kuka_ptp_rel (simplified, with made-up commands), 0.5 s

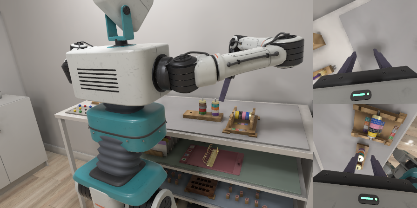R joints 101 56 -97 97 -72 81 -59, 478 -237 139, 0 27 -96, -99 -16 -4, 48. L joints 106 49 -110 100 -91 68 -139, 539 244 97, 26 -5 -97, -18 -98 0, 68. Torso joints 360. Base. Camera -515 -503 476, 79 52 -33, 52 -85 -9

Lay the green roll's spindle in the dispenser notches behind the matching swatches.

R: PTP_REL {A1 6.34, A2 -22.45, A3 -3.10, A4 -0.41, A5 -8.56, A6 10.17, A7 18.71}
R: GRIP(51.3)
